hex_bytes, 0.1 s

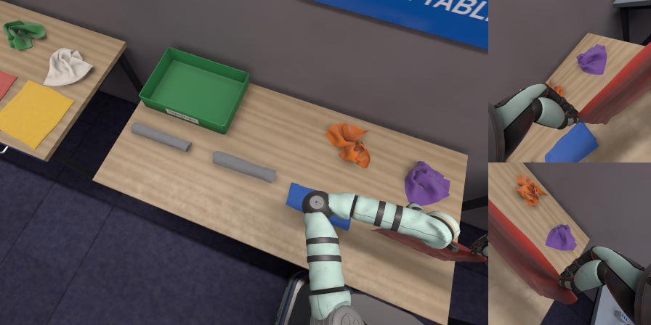R 711 875 31, -8 98 -20, 37 21 91, 0, tips 14 33 105, 17 44 106, 5 39 106. L 507 875 120, -8 98 -20, -37 -21 -90, 0, tips 12 -35 105, 16 -44 106, 4 -37 103. Base. Camera 1122, 0 94 34, 100 0 0

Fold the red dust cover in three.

800800800800800800FFF800800800800800800800800800800800800800800800FFF800800800800800800800800800800800800
